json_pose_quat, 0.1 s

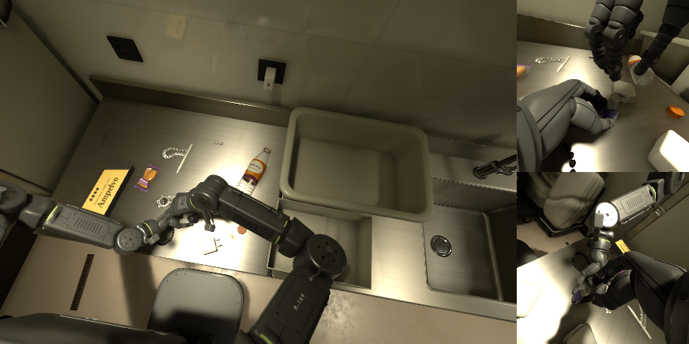R 383 -5 907, 0 0 -100, -18 98 0, 26, tips 13 20 104, 20 59 105, 5 58 105, -8 34 55, -18 33 50. L 385 2 819, 6 -78 -63, -99 -10 3, 14, tips 13 -25 105, 20 -51 106, 6 -52 105, -9 -36 47, -18 -35 43. Base. Camera 248 -212 1666, 38 2 -92, 16 -99 5
{"right": {"position": [0.383, -0.005, 0.907], "rotation": [0.002, 0.091, -0.996, 0.001], "gripper": 0.026, "thumb": [0.013, 0.020, 0.104], "index": [0.020, 0.059, 0.105], "middle": [0.005, 0.058, 0.105], "ring": [-0.008, 0.034, 0.055], "little": [-0.018, 0.033, 0.050]}, "left": {"position": [0.385, 0.002, 0.819], "rotation": [0.299, 0.672, -0.601, 0.312], "gripper": 0.014, "thumb": [0.013, -0.025, 0.105], "index": [0.020, -0.051, 0.106], "middle": [0.006, -0.052, 0.105], "ring": [-0.009, -0.036, 0.047], "little": [-0.018, -0.035, 0.043]}, "base": [0.000, 0.000, 0.000]}

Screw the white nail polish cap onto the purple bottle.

{"right": {"position": [0.383, -0.004, 0.884], "rotation": [0.002, 0.113, -0.994, 0.001], "thumb": [0.013, 0.020, 0.105], "little": [-0.018, 0.033, 0.049]}, "left": {"position": [0.385, 0.001, 0.819], "rotation": [0.296, 0.682, -0.605, 0.284], "gripper": 0.000, "thumb": [0.015, -0.046, 0.097], "index": [0.017, -0.039, 0.102], "middle": [0.005, -0.044, 0.102], "ring": [-0.009, -0.035, 0.047]}}
